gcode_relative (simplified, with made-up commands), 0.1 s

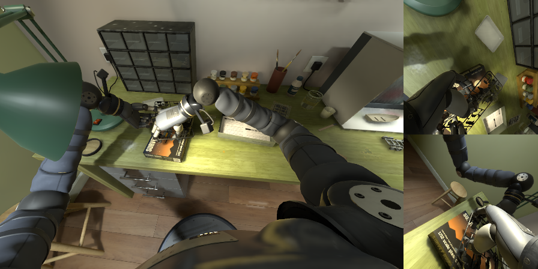R 440 19 77, 13 18 -98, 1 98 18, 31, tips 14 25 122, 23 76 124, 6 64 122, -10 43 56, -22 42 51. L 548 36 105, 0 -96 -27, -30 -26 92, 27, tips 15 -26 124, 24 -68 125, 6 -68 125, -10 -40 66, -21 -39 59. Camera 123 -20 467, 60 -17 -78, -27 -96 0

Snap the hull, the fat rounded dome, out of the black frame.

T1 G91 G1 X0.0 Y0.0 Z0.0 A0.0 B0.0 C0.0 S15.5
